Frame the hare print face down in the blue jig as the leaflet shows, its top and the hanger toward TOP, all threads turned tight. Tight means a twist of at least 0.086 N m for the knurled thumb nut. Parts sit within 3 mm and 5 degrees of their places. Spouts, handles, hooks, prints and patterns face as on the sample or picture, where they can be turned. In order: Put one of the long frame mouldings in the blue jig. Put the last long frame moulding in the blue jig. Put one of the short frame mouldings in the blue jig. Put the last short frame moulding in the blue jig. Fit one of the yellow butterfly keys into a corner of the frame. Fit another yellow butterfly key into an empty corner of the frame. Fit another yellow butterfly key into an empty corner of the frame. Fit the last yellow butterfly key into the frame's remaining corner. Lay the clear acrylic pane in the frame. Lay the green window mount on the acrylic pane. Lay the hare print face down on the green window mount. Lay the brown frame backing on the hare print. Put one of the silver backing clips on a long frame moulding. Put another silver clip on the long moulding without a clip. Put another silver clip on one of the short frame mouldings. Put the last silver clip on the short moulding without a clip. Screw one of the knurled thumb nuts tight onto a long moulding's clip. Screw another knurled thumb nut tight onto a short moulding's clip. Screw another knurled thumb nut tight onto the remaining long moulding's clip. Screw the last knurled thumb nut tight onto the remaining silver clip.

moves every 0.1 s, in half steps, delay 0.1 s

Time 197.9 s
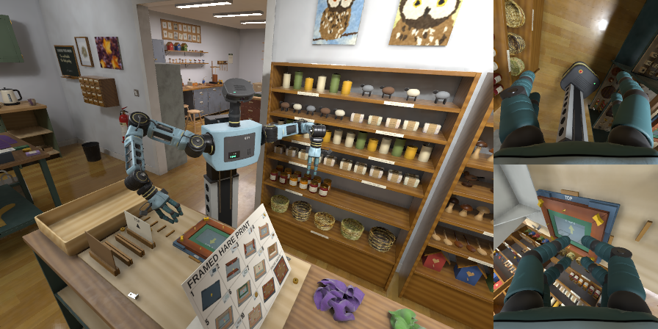C525 R427657448563577494435557550015t519485631i519516631m481515631r481485631e375577514 L598643551500600500474500404112t519566631i519434631m481434631r481566631e593604625

R427476512530582516500
R427478510531580518500e546434538
R426480508533580518500e519476550
R426482506533580520500e488526562
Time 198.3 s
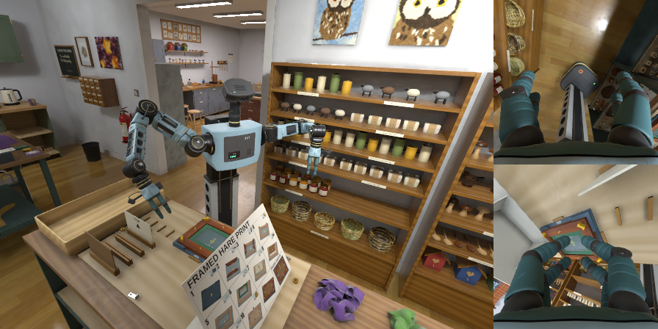C525 R415653450550585481463541583015t519485631i519516631m481515631r481485631e381565523 L598644551500600500474500404112t519566631i519434631m481434631r481566631e593604625

R424486506533580522500e475546556
R422490505534580526500e484530528
R419494501536578527500e501496496
R423496498536576529500e506484473
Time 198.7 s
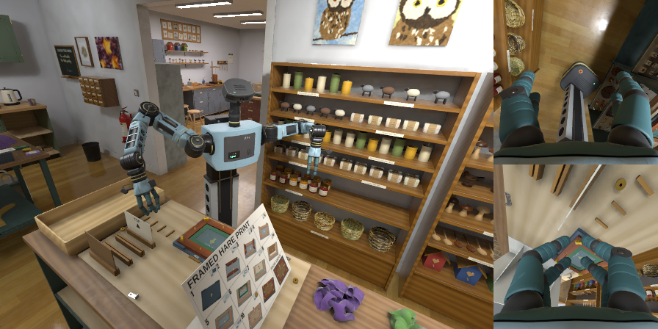C525 R402651451530593480501521598015t519485631i519516631m481515631r481485631e380569532 L598643551500600500474500404112t519566631i519434631m481434631r481566631e593604625

R425500498537574531500e503488459
R431506497537570531500e503488449
R441508500532558526500
R456510500523542519500
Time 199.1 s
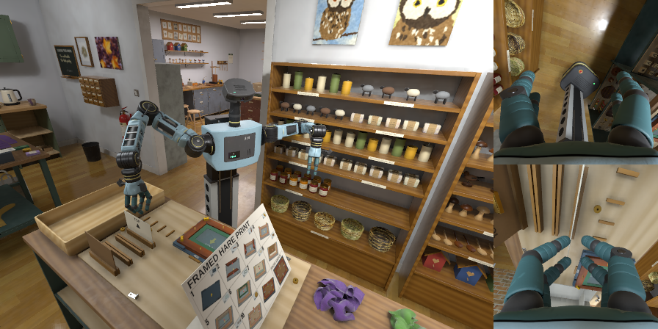C525 R390651451508599492539504592015t519485631i519516631m481515631r481485631e380567527 L598644551500600500474500404112t519566631i519434631m481434631r481566631e593604625

R474508502514526512500
R488504502507512507500
hold
hold
